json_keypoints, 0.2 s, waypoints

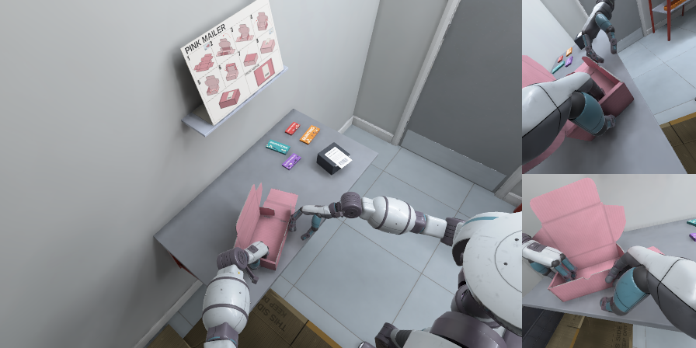R 595 -97 909, 5 74 -67, 100 -5 1, 36, tips 22 30 153, 30 87 155, 6 86 154. L 649 108 877, -1 2 -100, -9 100 2, 3, tips 24 -48 151, 29 -74 153, 6 -69 152. Base. Camera 259 449 2212, 41 -42 -81, -76 -64 -5
{"right": {"points": [589.4, -186.0, 988.6, 566.8, -95.4, 908.2, 622.9, -98.1, 908.9], "thumb": [21.6, 30.1, 152.9], "index": [29.5, 87.0, 154.5], "middle": [5.6, 86.4, 154.0]}, "left": {"points": [650.4, 105.6, 996.6, 648.3, 119.6, 876.9, 650.4, 96.5, 876.4], "thumb": [24.1, -47.8, 151.0], "index": [28.8, -73.6, 153.4], "middle": [6.5, -69.4, 151.5]}, "base": [0.0, 0.0, 0.000]}

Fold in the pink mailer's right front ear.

{"right": {"points": [588.2, -183.0, 986.9, 577.4, -93.0, 906.7, 607.6, -94.2, 907.1], "thumb": [23.1, 49.6, 148.3], "index": [29.5, 74.6, 151.4], "middle": [5.7, 79.8, 151.9]}, "left": {"points": [650.6, 105.8, 991.2, 648.4, 118.8, 871.5, 650.1, 98.9, 871.0], "thumb": [23.4, -68.8, 142.1], "index": [29.0, -56.6, 146.7], "middle": [6.3, -69.3, 152.5]}}
